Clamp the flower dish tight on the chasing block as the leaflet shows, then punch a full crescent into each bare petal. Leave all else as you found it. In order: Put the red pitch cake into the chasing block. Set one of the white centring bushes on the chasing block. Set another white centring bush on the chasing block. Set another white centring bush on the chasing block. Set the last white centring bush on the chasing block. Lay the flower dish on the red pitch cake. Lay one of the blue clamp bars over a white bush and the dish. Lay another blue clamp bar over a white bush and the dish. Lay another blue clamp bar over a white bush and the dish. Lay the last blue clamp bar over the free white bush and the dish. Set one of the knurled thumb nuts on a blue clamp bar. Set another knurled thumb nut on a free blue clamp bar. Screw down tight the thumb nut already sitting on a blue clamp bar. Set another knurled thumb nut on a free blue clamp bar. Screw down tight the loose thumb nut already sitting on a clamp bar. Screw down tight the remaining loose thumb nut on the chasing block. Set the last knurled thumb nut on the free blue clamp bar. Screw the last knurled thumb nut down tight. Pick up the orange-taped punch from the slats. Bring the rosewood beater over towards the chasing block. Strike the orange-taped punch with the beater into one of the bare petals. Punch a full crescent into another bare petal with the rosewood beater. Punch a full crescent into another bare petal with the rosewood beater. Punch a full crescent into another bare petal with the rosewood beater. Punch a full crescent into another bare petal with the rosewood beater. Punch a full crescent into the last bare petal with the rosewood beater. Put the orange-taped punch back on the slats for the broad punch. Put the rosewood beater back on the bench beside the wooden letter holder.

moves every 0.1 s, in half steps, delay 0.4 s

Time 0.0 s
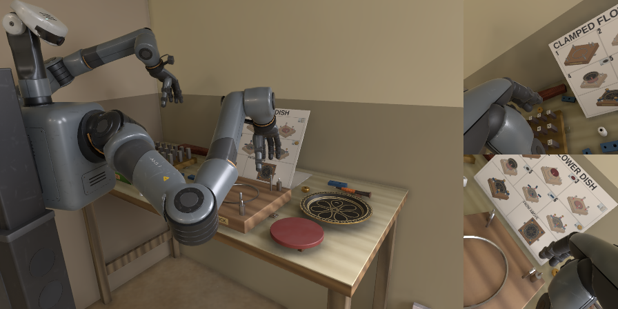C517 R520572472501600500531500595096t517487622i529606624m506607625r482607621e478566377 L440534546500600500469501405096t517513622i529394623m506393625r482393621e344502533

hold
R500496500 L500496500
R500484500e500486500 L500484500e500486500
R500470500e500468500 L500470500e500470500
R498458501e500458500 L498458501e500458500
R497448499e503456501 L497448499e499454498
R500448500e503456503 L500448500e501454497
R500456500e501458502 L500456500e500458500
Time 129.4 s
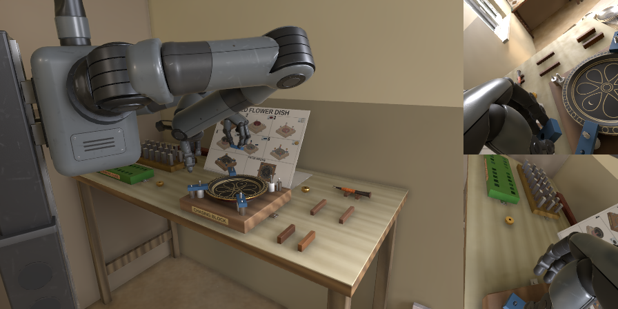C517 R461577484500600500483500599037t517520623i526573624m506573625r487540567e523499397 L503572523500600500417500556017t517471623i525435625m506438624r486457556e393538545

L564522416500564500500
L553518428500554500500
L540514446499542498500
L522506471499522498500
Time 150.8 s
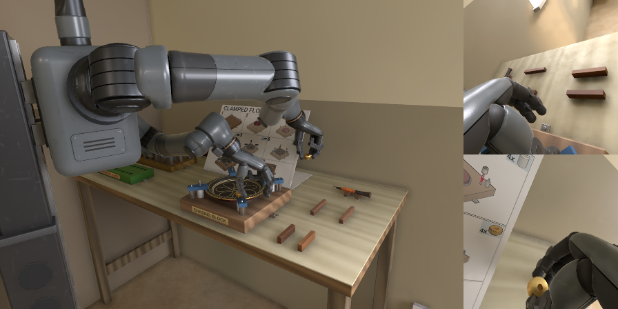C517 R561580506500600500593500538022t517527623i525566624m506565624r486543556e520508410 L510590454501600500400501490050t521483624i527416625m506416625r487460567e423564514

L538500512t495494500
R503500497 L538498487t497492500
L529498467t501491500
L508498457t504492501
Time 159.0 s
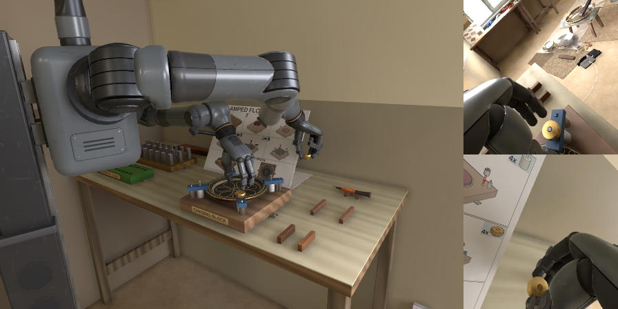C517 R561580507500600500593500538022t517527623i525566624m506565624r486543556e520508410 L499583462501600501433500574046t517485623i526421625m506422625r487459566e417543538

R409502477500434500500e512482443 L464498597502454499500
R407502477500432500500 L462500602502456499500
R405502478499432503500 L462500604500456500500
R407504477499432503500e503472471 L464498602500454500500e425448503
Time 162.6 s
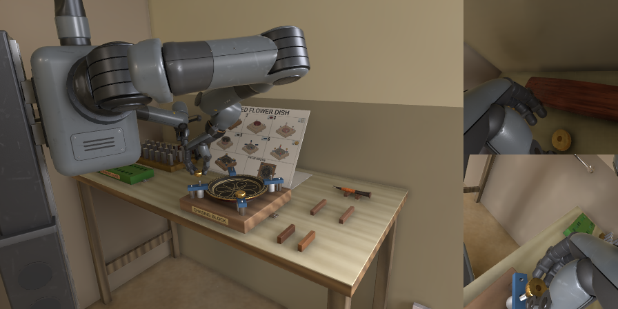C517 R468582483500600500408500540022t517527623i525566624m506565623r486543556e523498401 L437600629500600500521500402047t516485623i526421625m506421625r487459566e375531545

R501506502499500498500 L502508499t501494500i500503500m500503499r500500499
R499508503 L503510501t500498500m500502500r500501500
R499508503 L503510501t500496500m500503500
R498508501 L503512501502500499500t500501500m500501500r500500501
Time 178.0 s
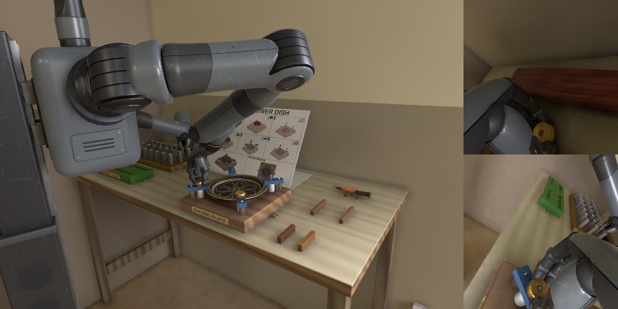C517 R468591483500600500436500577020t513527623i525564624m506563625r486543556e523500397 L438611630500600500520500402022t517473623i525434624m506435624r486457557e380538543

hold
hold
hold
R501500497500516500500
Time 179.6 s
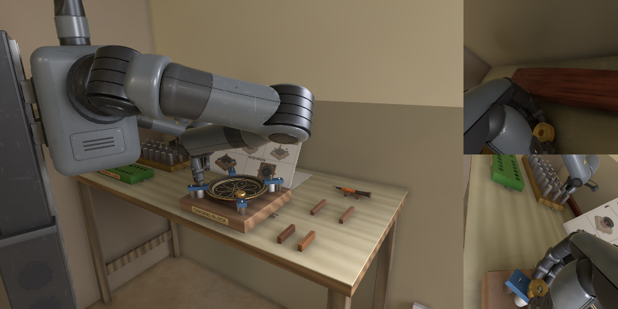C517 R468590484500600501483500599020t514527623i525563624m506564625r486543557e522523386 L438611630500600500520500402022t517473623i525434624m506435624r486457557e380538543

R508500497t512530489i499486495m500482491
R509500497499506498500t504511498i500495499m500493498
Rt500499500i500501500m500501500
Rt500499500i500501500
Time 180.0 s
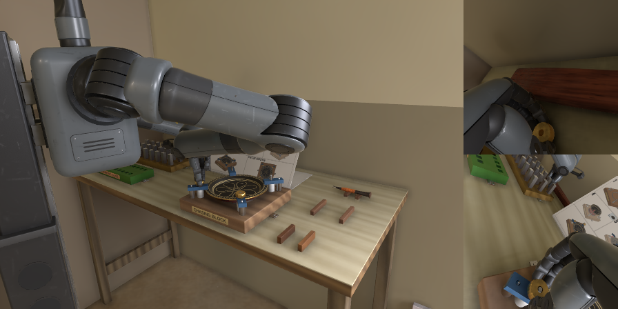C517 R468590484500600501496499600020t513527623i525563624m506564625r486543557e521528386 L438611630500600500520500402022t517473623i525434624m506435624r486457557e380538543

Rt500498500i500501500m500501500
Rt500498499i500500499m500501499
Rt501495500i500503499m500506499r500499502
Rt502491500i501510499m500510499r500499505
Rt503492501i501512500m500509500r500499505
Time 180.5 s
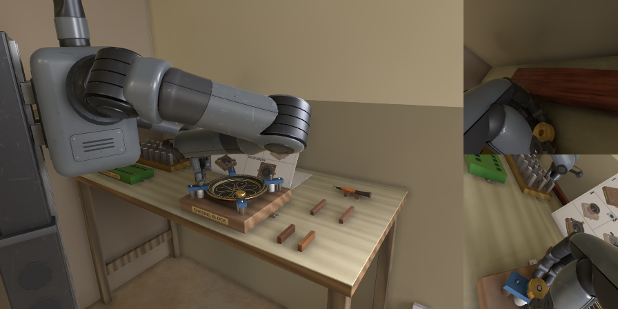C517 R468590484501600501498499600025t513526623i525567625m506566625r486543557e521528386 L438611630500600500520500402022t517473623i525434624m506435624r486457557e380538543

Rt503495501i501508500r500499505
R502496499i500501500r500499505 L500496500
R507476495t501500500r500499504 L500470500
R515454488r500499503 L500438500
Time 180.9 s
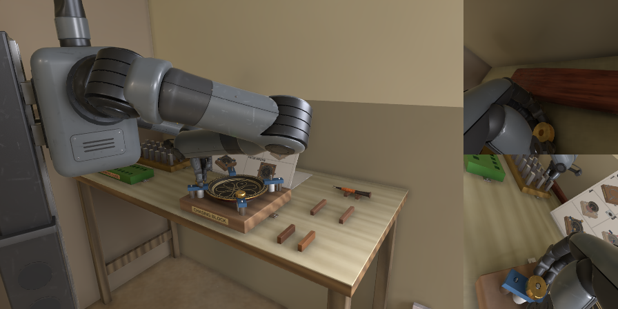C517 R469590483501600500499500600038t514519623i526574624m506574624r487542560e521528385 L438611630500600500520500402022t517473623i525434624m506435624r486457557e380538543

R543456470500504500500 L499408498t501488497
R571470450500510500500 L499392498
R587484440500514500500e495450406 L501386497
R589492439500516500500 L504386494
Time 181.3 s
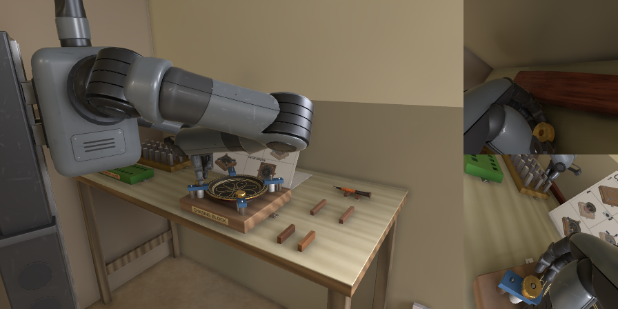C517 R470587483501600500499500600045t516516624i526578624m506577625r487541565e522526385 L439607630500600500520500402022t517473623i525434624m506435624r486457557e379537544

R590496441498516501500 L511392483e484444508
R588498442498514501500 L518402468
R589498439500514500500 L534422446500512500500
R589498439500514500500 L548448426500528500500
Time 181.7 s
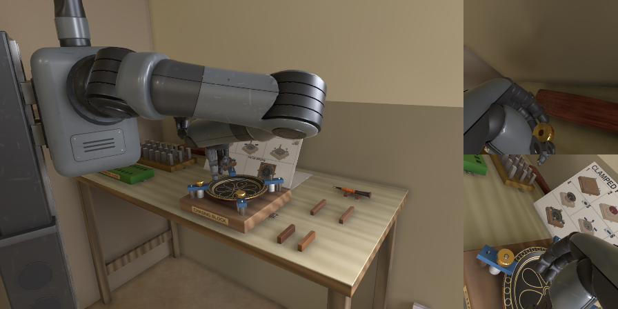C517 R485581473501600501506499600044t516516623i526577624m506577625r487540566e522517370 L438584629500600500520500402022t517473623i525434624m506434624r486457557e373527546

R589498439500512500500 L556478413498534501500
R590496441499512498500 L559498407498534501500
R590498441499514498500 L559512407498530501500
R590498441500514500500e473464471 L561514409500530500500e503506501
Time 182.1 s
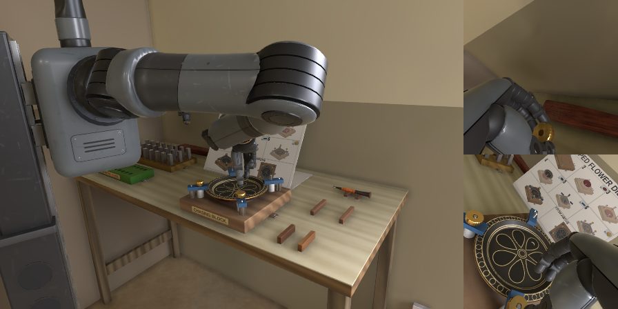C517 R504581460500600500517500599044t516516623i526577624m506577625r487540566e517508352 L444565620500600501513501401022t517472623i525434624m506434624r486457557e369517547

R588498442498514501500 L561514409499528498500
R590496441500514500500 L561512407497528499500
R587498440500512500500 L561514407498530501500
R586496442500512500500 L561514407500530500500
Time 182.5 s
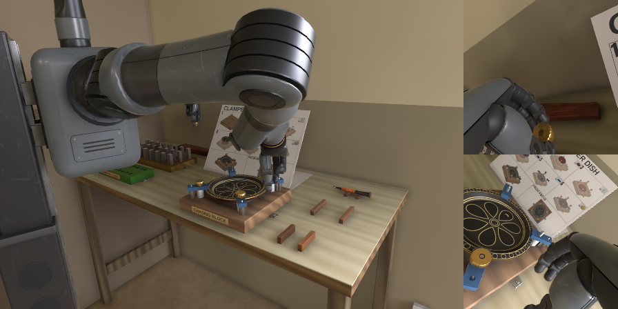C517 R524580447501600500527499596044t516516623i526577624m506577625r487540566e510500341 L457565600500600500489500401022t517472623i525434624m506434624r486457557e367515546

R572498451499512498500 L559514407500528500500
R555498464499508498500 L559514407500528500500e533530503
R533498478498504501500 L561514407497528499500e541530503
R510498492498502501500 L559512409497528499500
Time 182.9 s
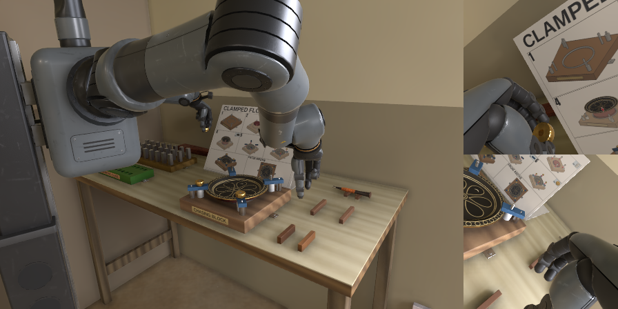C517 R543580435500600500536500593044t516516623i526577624m506577625r487540566e505494337 L470568580500600501468500405022t517472623i525434624m506434624r486457557e370519546

L559514407500530500500
L559514407500530500500
R500500500 L561512407500528500500
L561512407500528500500
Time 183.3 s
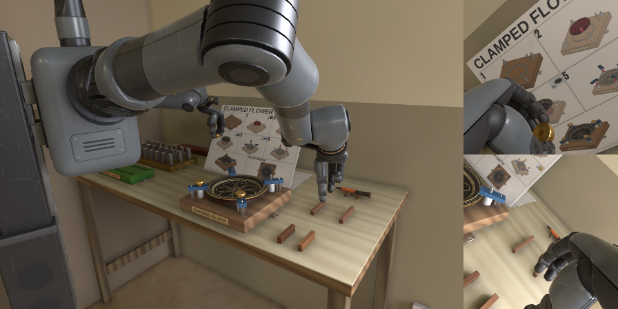C517 R553579428500600500540500591044t516516623i526577624m506577625r487540566e504492336 L483571560500600500449500414022t517472623i525434624m506434624r486457557e377526547

L559514407497528499500e562524491
L559514409497528499500
L559512407500530500500
L560512405500530500500
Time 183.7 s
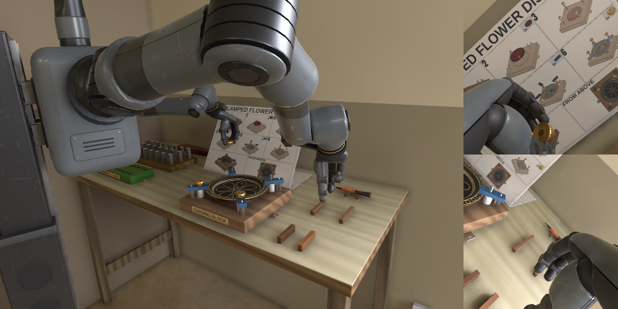C517 R553579428500600499541500591044t516516623i526577624m506577625r487540566e504492336 L496574540500600501431501427022t517472623i525434624m506434624r486457557e389535546

L559512407499528498500
L559514407499528498500e567512472
L557514410499528498500e566506471
L556512413499528498500e565506469
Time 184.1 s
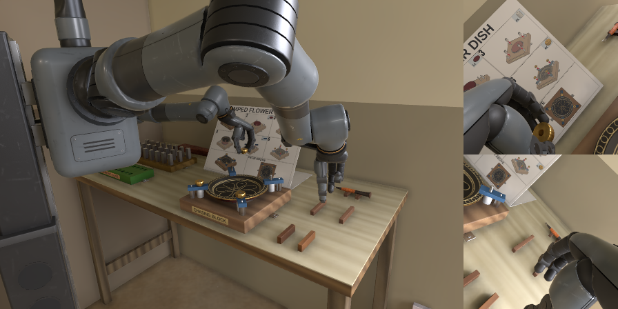C517 R553579428500600499541500591044t516516623i526577624m506577625r487540566e504493336 L509577520499600501417500444022t517472623i525434624m506434624r486457557e404540543

L548510424498524501500
L537506443498518501500
L520502467499510498500
L507500489
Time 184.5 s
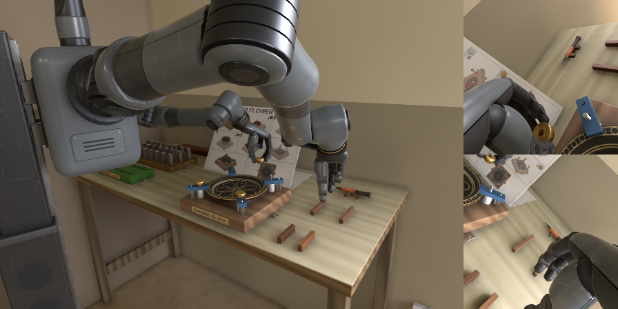C517 R553579428501600499541500591044t516516623i526577624m506577625r487540566e504492336 L522580500500600501407500463022t517472623i525434624m506434624r486457557e419543537

hold
hold
hold
hold
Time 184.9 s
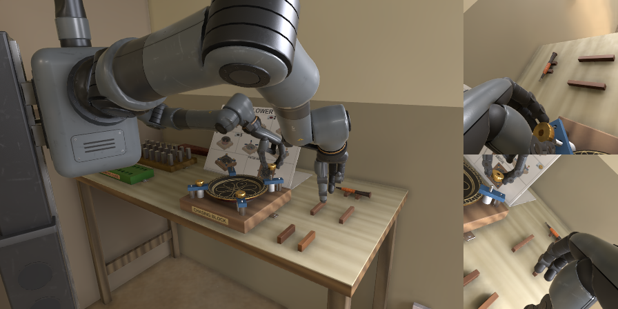C517 R553579428500600500541500591044t516516623i526577624m506577625r487540566e504493336 L529581489500600501404500474022t517472623i525434624m506434624r486457557e428544532

L498502501
L498506501499500498500
L496510501501500497500
L496512501501500497500
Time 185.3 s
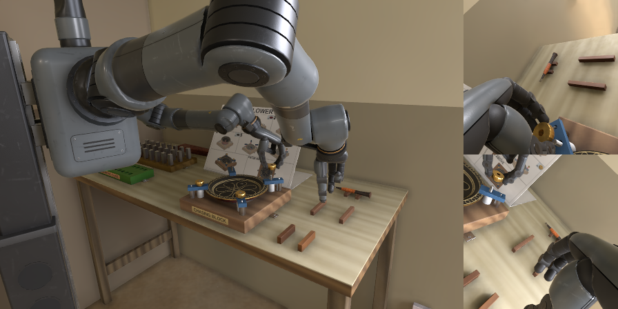C517 R553579428500600499541500591044t516516623i526577624m506577625r487540566e504493336 L529581490500600501404500473022t516472623i525434624m506434624r486457557e428544532

L497510499501500497500
L497510499501500497500
L498510501501500497500
L498510501501500497500
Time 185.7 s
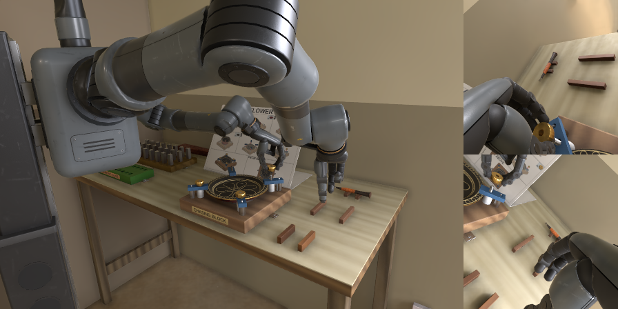C517 R553579428500600499541500591044t516516623i526577624m506577625r487540566e504493336 L529583490501600501404502473022t516472623i525434624m506434624r486457557e427545532

L498512501
L500512500
L500510500
L500510500
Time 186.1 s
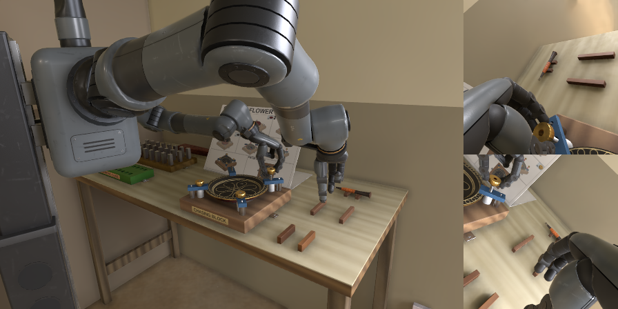C517 R553579428500600499541500591044t516516623i526577624m506577625r487540566e504493336 L528585490503600502404504473022t516472623i525434624m506434624r486457557e426547531

L500512500
L500512500t502490498i500505499m500503499
Lt501496500i500502500m500501500
Lt500501500i500499500m500499500
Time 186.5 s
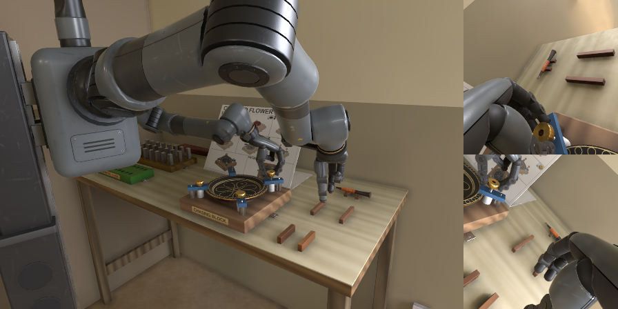C517 R553579428500600499541500591044t516516623i526577624m506577625r487540566e504493336 L528588490504600502404504473022t517472623i525434624m506434624r486457557e425548531

Lt500501500m500499500
Lt500502500i500498500m500498500
Lt500502500i500498500m500498500
Lt500505500i500495500m500494500r500500501
Lt500511500i501490500m500489500r500501504
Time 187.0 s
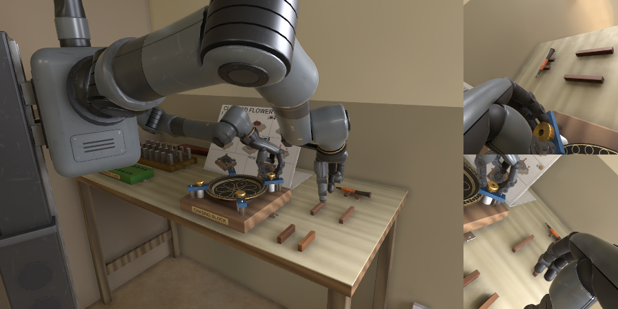C517 R553579428500600499541500591044t516516623i526577624m506577625r487540566e504493336 L528590490504600502404504473025t517474623i525432625m506433624r486457557e425548531

Lt500514500i501487500m500486500r500503507
Lr500502507
Lr500501505
Li500498500r500500503
hold
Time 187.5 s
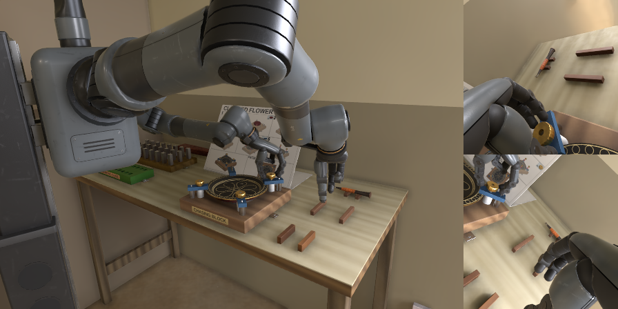C517 R553579428500600499541500591044t516516623i526577624m506577625r487540566e504493336 L528590490504600502404504473040t517482624i526425625m506425625r487458559e425548531

hold
Lr500500501
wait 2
L530502483499500503500
L556502472496500506500
L546500486e543486478
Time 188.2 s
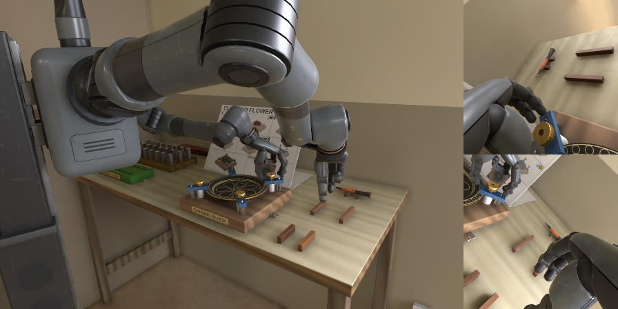C517 R553579428500600499541500591044t516516623i526577624m506577625r487540566e504493336 L528590490504600502404504473057t516490623i527417625m506417625r487459566e425548531

L518500510
L492500526
L477498531
L485500541
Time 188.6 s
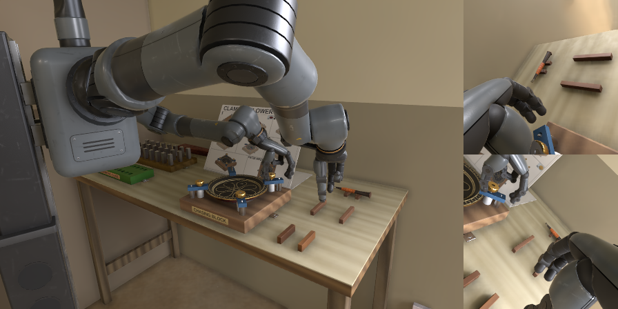C517 R553579428501600499541500591044t516516623i526577624m506577625r487540566e504493336 L535590486501600500404501473057t516490623i527417625m506417625r487459567e431548527

L503500545t496496500
L523502536t496494500
L538500517t498491500
L540498492t500491500
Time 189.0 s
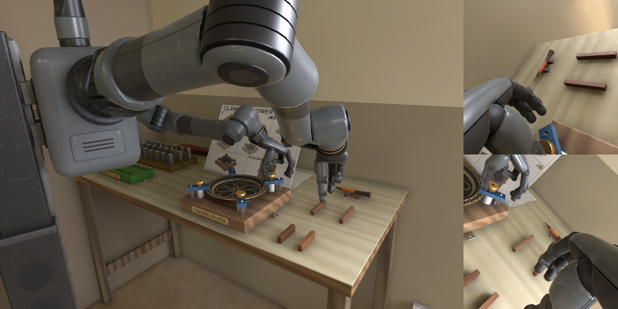C517 R553579428500600500541500591044t516516623i526577624m506577625r487540566e504492336 L534590490501600500404501473060t520494624i527417625m506417625r487459567e431547528

L531494474t503492500
L514496461
R499500496 L496500457t505500501
R497500499 L475502466t505504501
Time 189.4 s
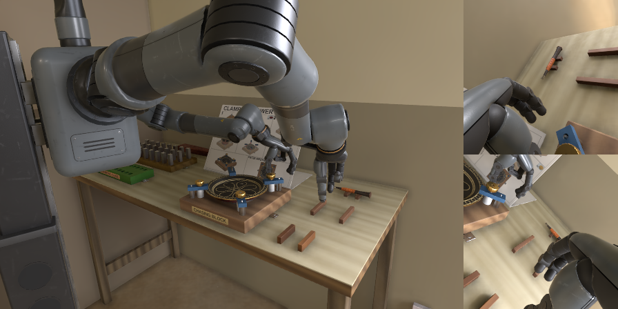C517 R553579429500600499541500591044t516516623i526577624m506577625r487540566e504492336 L539590497501600500404501473058t513492623i527417625m506417625r487459567e431545529

L461504484t504508501e479506514
L458504506t501510500
L464504525t498511500
R499498504 L482502540t495509500
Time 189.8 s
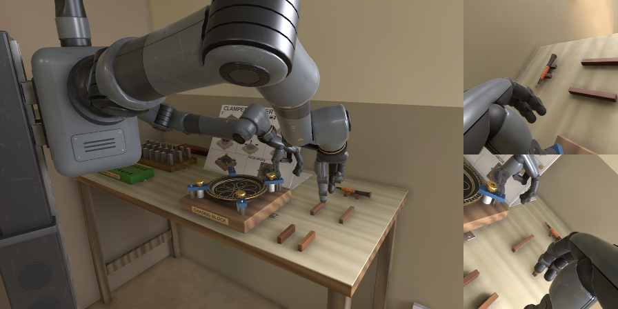C517 R553580428500600499541500591044t516516623i526577624m506577625r487540566e504492336 L541590489501600500404501474048t517481623i527417625m506417625r487459567e436545525

L502502548t493505500
L522502539t493498500
L536500519t495494500
R501502497 L539498491t498492500
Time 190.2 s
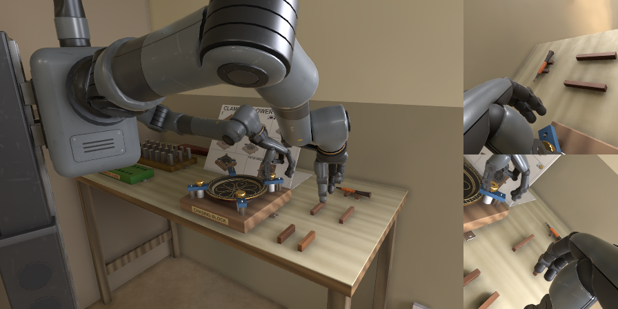C517 R553579428500600500541500591044t516516623i526577624m506577625r487540566e504493336 L534590490501600500404501473059t523493624i527417625m506417625r487459567e431547528

R501500496 L531496472t501492500
L513498459t504493500
L494500453t507497501
L474500462t507502501
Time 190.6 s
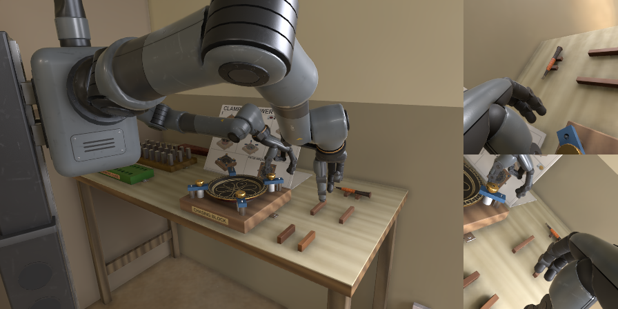C517 R553579429501600499540500591044t516516623i526577624m506577625r487540566e504493336 L539590497501600500404501473063t513496623i527417625m506417625r487459567e431545529

L460502482t505507501
L458504506t502510501e471502521
L463504528t498510500
R499500504 L481504543t496509500
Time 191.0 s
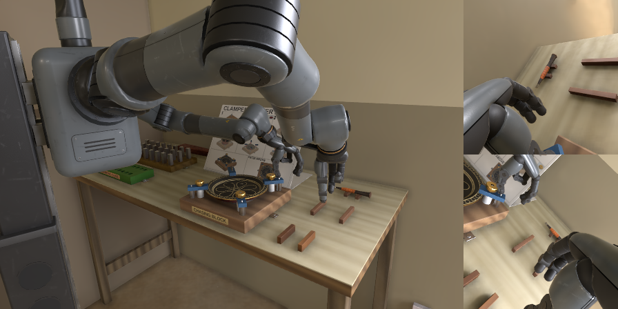C517 R553580428500600499541500591044t516516623i526577624m506577625r487540566e504493336 L541590489501600500404501474048t516482623i527417625m506417625r487459567e436545525

L501504546t494504499
L521502537t493498500
L536500519t495493500
R501502497 L540498492t498492500
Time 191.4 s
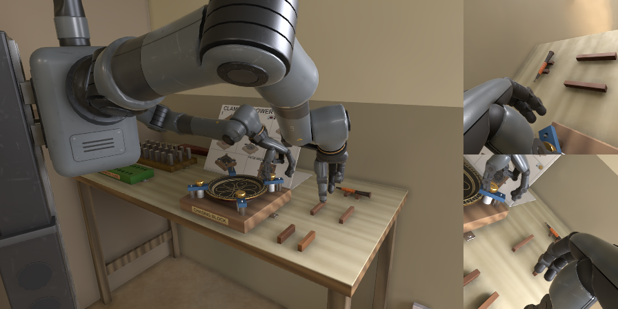C517 R553579428500600500541500591044t516516623i526577624m506577625r487540566e504492336 L534590490501600500404501474060t523493624i527417625m506417625r487459567e431546528

L531496472t501491500
L511498460t504493500
R499498496 L495500455t507497501
L476502462t507502501
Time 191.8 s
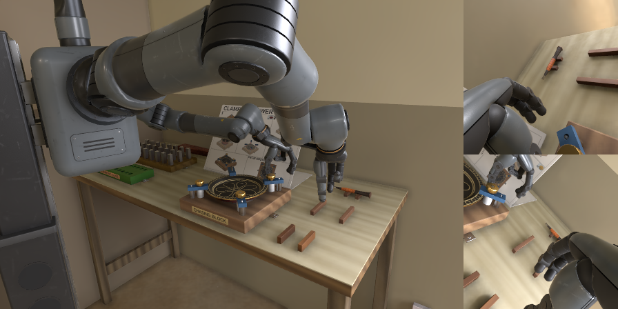C517 R553579429501600499540500591044t516516623i526577624m506577625r487540566e504492336 L539590497501600500404501473063t513496623i527417625m506417625r487459567e431545529

L461504480t505507501
R499498503 L458504506t502510501
L463504528t499510500e469498528
R498500505 L478502541t496510500
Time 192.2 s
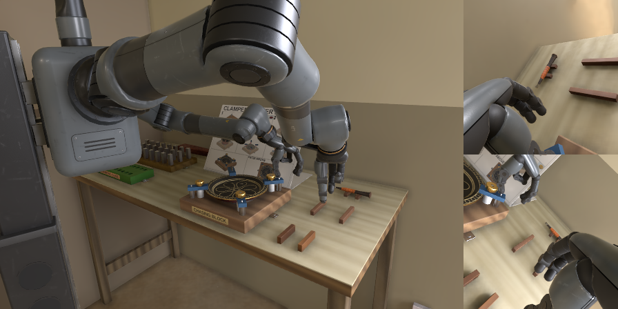C517 R553580428500600499541500591044t516516623i526577624m506577625r487540566e504492336 L541590490501600500404501474048t515482623i527417625m506417625r487459567e435545525

L498502549t494509500
R499500504 L518502547t488505500
L533502533t487496500
L541498507t491488500
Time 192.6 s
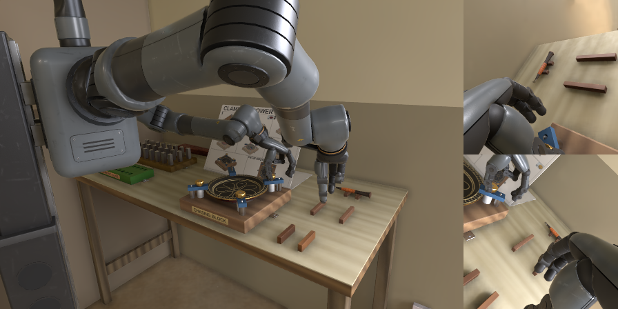C517 R553580428500600500541500591044t516516623i526577624m506577625r487540566e504493336 L535590489502600500404502474055t526489624i527417625m506417625r487459567e431547528

R504502501 L542498481t496485500
R504502494 L527500455t501487500
R499500492 L502500440t505491500
L471500440t507497501
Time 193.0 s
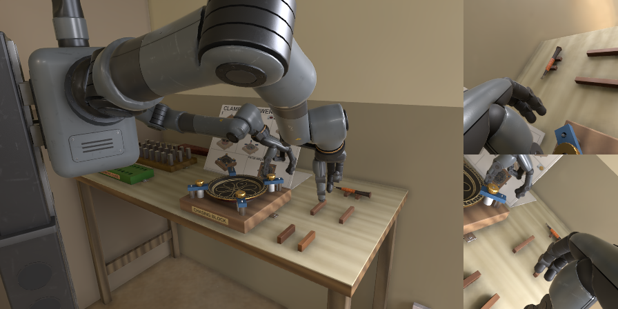C517 R552579429501600499541500591044t516516623i526577624m506577625r487540566e504493336 L538590497501600500404501473068t514502623i527417625m506417625r487459567e431545529

R497498497 L444502460t505497501i500503500m500503500e475514509
R499498503 L434502504t503496501i500505500m500508500e454508531
L437502537m500505500e442502541
R499500504 L459502534t501497500i500505500m500505500
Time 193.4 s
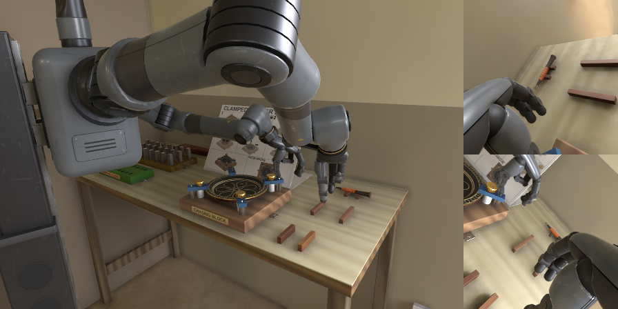C517 R553580428500600500541500591044t516516623i526577624m506577625r487540566e504493336 L542590488501600500404501474052t513486623i527417625m506417625r487459567e437545525

L486500513t500497500i500505500m500504500
Lt500501500i500502500m500501500
Lt500492499i500504500m500504499r500500499
L500500500t502479495i499510498m500510497r500500497
